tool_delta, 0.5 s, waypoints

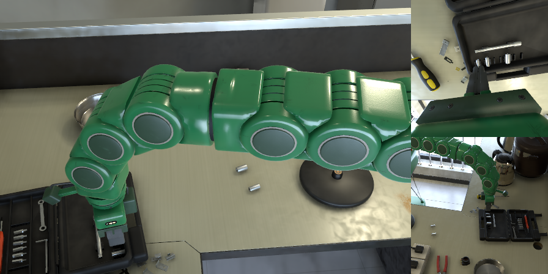R -165 697 481, 0 100 0, -27 -1 96, 0. Camera 759, 0 68 74, 100 0 0

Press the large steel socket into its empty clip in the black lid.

R336583495498503493533
